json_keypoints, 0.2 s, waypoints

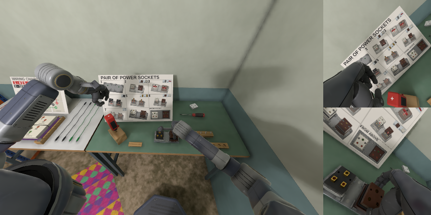R 520 -1 64, 0 0 -100, 99 13 0, 54, tips 15 11 125, 23 80 125, 6 80 125, -10 42 56, -22 42 51. L 473 372 322, 1 0 -100, -100 0 -1, 4, tips 17 -33 107, 18 -61 108, 6 -43 74, -10 -40 66, -21 -39 60. Base. Camera 114 15 693, 70 12 -70, 17 -99 0
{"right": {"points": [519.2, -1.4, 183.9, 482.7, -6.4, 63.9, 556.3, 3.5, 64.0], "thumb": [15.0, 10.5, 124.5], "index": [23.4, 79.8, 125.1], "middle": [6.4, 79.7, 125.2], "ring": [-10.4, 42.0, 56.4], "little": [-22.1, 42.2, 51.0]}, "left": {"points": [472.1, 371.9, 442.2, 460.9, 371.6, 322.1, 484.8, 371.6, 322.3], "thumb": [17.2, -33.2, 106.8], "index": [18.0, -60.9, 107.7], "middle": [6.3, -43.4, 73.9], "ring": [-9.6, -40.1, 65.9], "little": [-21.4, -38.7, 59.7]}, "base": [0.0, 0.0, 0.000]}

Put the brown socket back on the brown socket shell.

{"right": {"points": [519.1, -1.1, 182.2, 489.8, -5.2, 62.2, 548.9, 2.9, 62.3], "thumb": [16.2, 26.3, 122.6], "index": [22.8, 72.8, 124.4], "middle": [6.3, 71.4, 123.5], "ring": [-10.6, 42.2, 56.3], "little": [-21.7, 42.2, 50.9]}, "left": {"points": [472.0, 371.7, 442.3, 460.7, 371.5, 322.2, 484.8, 371.5, 322.4], "thumb": [17.1, -33.2, 106.8], "index": [17.8, -61.4, 107.5], "middle": [6.2, -44.0, 73.8], "ring": [-9.6, -40.0, 65.8], "little": [-21.0, -38.8, 59.1]}}
